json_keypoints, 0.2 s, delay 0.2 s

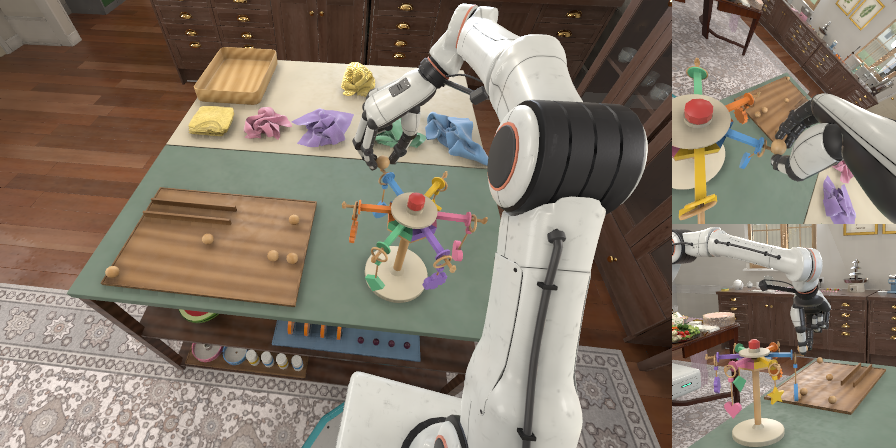R 622 214 1072, 0 2 -100, -41 91 2, 25, tips 22 44 177, 34 94 179, 9 89 178, -15 61 79, -32 60 72. Base. Camera 15 176 1587, 60 15 -79, 25 -97 0
{"arm": {"points": [622.5, 211.9, 1191.8, 631.7, 193.5, 1071.4, 613.1, 234.9, 1072.2], "thumb": [22.4, 44.4, 176.5], "index": [33.7, 93.6, 178.7], "middle": [9.1, 88.6, 177.6], "ring": [-14.5, 61.2, 79.1], "little": [-31.7, 59.9, 71.9]}, "base": [0.0, 0.0, 0.000]}

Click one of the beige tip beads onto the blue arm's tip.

{"arm": {"points": [622.6, 212.1, 1195.5, 632.1, 192.8, 1075.1, 612.8, 235.9, 1076.0], "thumb": [21.4, 42.4, 176.6], "index": [33.7, 91.5, 177.7], "middle": [9.1, 90.0, 177.6], "ring": [-14.5, 58.2, 88.3], "little": [-30.7, 56.0, 76.9]}, "base": [0.1, 0.1, 0.000]}
